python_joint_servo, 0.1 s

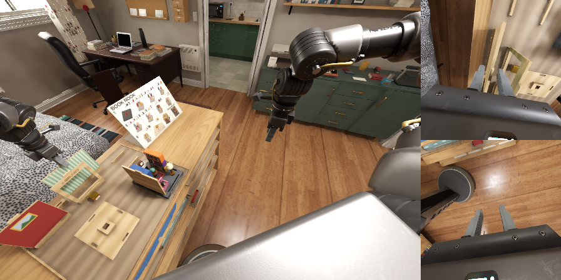R joints 132 52 -129 127 -72 17 -70, 420 -360 321, 0 0 -100, 76 -65 0, 37. L joints 94 27 -134 35 -66 36 -115, 656 477 182, 0 0 -100, -64 -76 0, 28. Torso joints 914. Base. Head -18 48. Camera 125 -25 718, 63 -21 -74, -31 -95 0
right.servo_j([2.296, 0.899, -2.246, 2.214, -1.251, 0.294, -1.223])
right.gripper.move(0.037)
left.servo_j([1.642, 0.464, -2.339, 0.613, -1.150, 0.623, -2.012])
left.gripper.move(0.028)
torso.move(0.914)
base.move(0.000, 0.000, 0.000)
head.move(-0.319, 0.839)

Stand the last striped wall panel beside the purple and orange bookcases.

left.servo_j([1.642, 0.463, -2.341, 0.610, -1.149, 0.625, -2.012])
left.gripper.move(0.000)
head.move(-0.318, 0.838)
